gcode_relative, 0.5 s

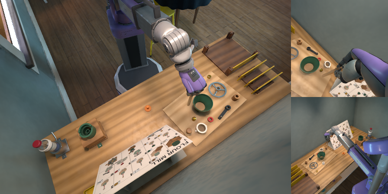R 746 166 279, 0 0 -100, 90 44 0, 0, tips 16 40 122, 17 61 122, 7 32 70, -7 28 64, -17 31 56. Base. Camera 980 -56 843, -42 4 -91, 25 97 -8

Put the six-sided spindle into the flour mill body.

G91 G1 X-2.4 Y-122.2 Z11.0 A0.1 B0.3 C-9.9 S0.3
